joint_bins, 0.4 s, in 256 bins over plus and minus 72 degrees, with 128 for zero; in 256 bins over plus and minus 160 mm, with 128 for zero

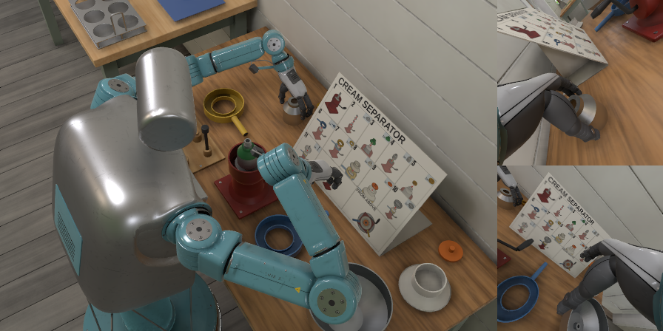R joints 103 58 -38 141 87 -115 73, 421 -239 263, 0 0 -100, 100 0 0, 96, tips 15 -12 123, 21 106 124, 4 106 125. L joints 78 27 -41 64 81 -83 -53, 658 177 38, 1 -2 -100, -25 97 -2, 80, tips 15 0 124, 22 -94 125, 4 -94 126. Torso joints 130. Base. Camera -68 -804 1333, 30 53 -80, 86 -51 -1

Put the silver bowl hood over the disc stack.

128 128 128 128 128 128 128 255 128 128 128 128 128 128 128 128 128 128 128 128 128 128 128 128 133 128 119 128 127 137 128 128 134 127 128 128 128 128
